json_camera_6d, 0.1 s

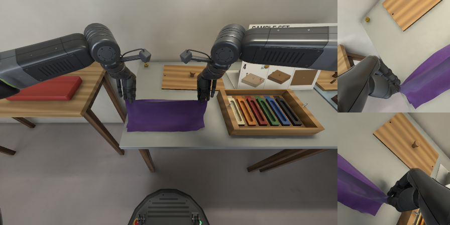R 131 -55 499, 1 85 53, -4 -53 85, 0, tips 15 36 125, 21 49 125, 4 47 125, -12 47 122, -28 49 109. L -148 -57 500, -1 85 52, -3 52 -85, 0, tips 14 -35 126, 21 -47 124, 4 -48 126, -12 -47 122, -28 -48 110. Base. Head 0 43. Camera 469, 0 -60 -80
{"right": {"position": [0.131, -0.055, 0.499], "rotation": [-0.999, 0.032, -0.026, -0.039, -0.526, 0.849], "gripper": 0.000, "thumb": [0.015, 0.036, 0.125], "index": [0.021, 0.049, 0.125], "middle": [0.004, 0.047, 0.125], "ring": [-0.012, 0.047, 0.122], "little": [-0.028, 0.049, 0.109]}, "left": {"position": [-0.148, -0.057, 0.500], "rotation": [0.999, 0.026, -0.023, -0.033, 0.522, -0.852], "gripper": 0.000, "thumb": [0.014, -0.035, 0.126], "index": [0.021, -0.047, 0.124], "middle": [0.004, -0.048, 0.126], "ring": [-0.012, -0.047, 0.122], "little": [-0.028, -0.048, 0.110]}, "base": [0.000, 0.000, 0.000], "head": [-0.001, 0.752]}

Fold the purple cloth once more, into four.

{"right": {"position": [0.131, -0.066, 0.547], "rotation": [-0.999, 0.030, -0.029, -0.039, -0.457, 0.889], "gripper": 0.000, "thumb": [0.017, 0.049, 0.121], "index": [0.020, 0.041, 0.122], "middle": [0.005, 0.044, 0.124], "ring": [-0.012, 0.048, 0.122], "little": [-0.028, 0.049, 0.109]}, "left": {"position": [-0.148, -0.067, 0.548], "rotation": [0.999, 0.030, -0.018, -0.030, 0.452, -0.892], "gripper": 0.000, "thumb": [0.016, -0.053, 0.120], "index": [0.020, -0.041, 0.122], "middle": [0.004, -0.045, 0.124], "ring": [-0.012, -0.048, 0.122], "little": [-0.028, -0.048, 0.110]}, "base": [0.000, 0.000, 0.000], "head": [-0.004, 0.752]}
